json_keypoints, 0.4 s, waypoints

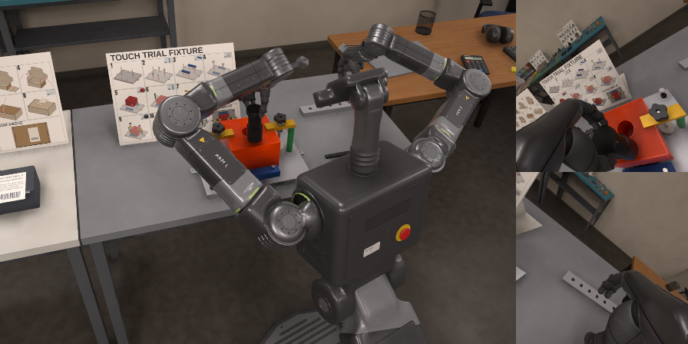R 489 -350 212, 0 0 -100, 97 -26 -1, 64, tips 15 7 124, 24 86 125, 7 87 125, -10 40 66, -21 39 59. L 462 27 248, 0 0 -100, -100 1 0, 43, tips 15 -17 124, 24 -75 126, 6 -76 125, -10 -43 55, -22 -42 51. Base. Camera -541 700 1084, 61 -42 -67, -54 -84 4
{"right": {"points": [489.9, -350.6, 332.0, 448.8, -339.3, 212.2, 529.9, -361.1, 211.8], "thumb": [15.2, 7.3, 124.5], "index": [23.9, 85.9, 125.5], "middle": [6.5, 86.6, 125.4], "ring": [-10.0, 40.0, 66.1], "little": [-21.4, 38.7, 59.3]}, "left": {"points": [462.2, 27.4, 368.2, 430.8, 27.7, 248.1, 493.9, 27.1, 248.2], "thumb": [15.3, -17.4, 124.3], "index": [24.0, -74.7, 125.5], "middle": [6.0, -76.3, 125.3], "ring": [-10.4, -43.3, 55.4], "little": [-22.2, -42.3, 50.8]}, "base": [0.0, 0.0, 0.000]}

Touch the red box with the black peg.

{"right": {"points": [489.5, -349.1, 332.5, 448.4, -337.6, 212.8, 529.6, -359.3, 212.3], "thumb": [15.2, 7.4, 124.5], "index": [23.9, 86.1, 125.5], "middle": [6.5, 86.4, 125.4], "ring": [-10.0, 40.1, 66.0], "little": [-20.8, 38.5, 59.1]}, "left": {"points": [462.0, 27.0, 368.9, 438.2, 27.0, 248.9, 485.9, 26.6, 248.9], "thumb": [17.2, -41.6, 118.4], "index": [22.2, -61.9, 122.8], "middle": [6.0, -64.0, 122.1], "ring": [-10.5, -43.6, 55.0], "little": [-21.8, -42.4, 51.0]}, "base": [0.1, -0.1, 0.000]}
